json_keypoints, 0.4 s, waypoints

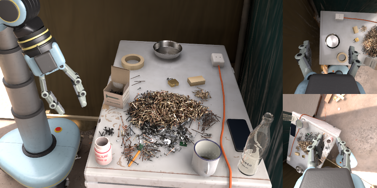R 477 -600 331, 35 -13 -93, -85 -46 -26, 39. L 676 241 370, 51 1 -86, 0 -100 -1, 104. Camera 660 -1060 743, -4 78 -63, 100 7 2
{"right": {"points": [434.8, -584.2, 442.6, 501.9, -586.0, 338.9, 452.1, -613.2, 323.8]}, "left": {"points": [615.0, 240.4, 473.0, 675.8, 179.0, 369.2, 675.7, 303.0, 369.8]}}

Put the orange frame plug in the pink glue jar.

{"right": {"points": [494.8, -555.7, 405.1, 563.1, -573.6, 303.8, 508.1, -573.0, 283.5]}, "left": {"points": [615.3, 240.6, 473.0, 676.0, 179.1, 369.2, 675.9, 303.1, 369.7]}}
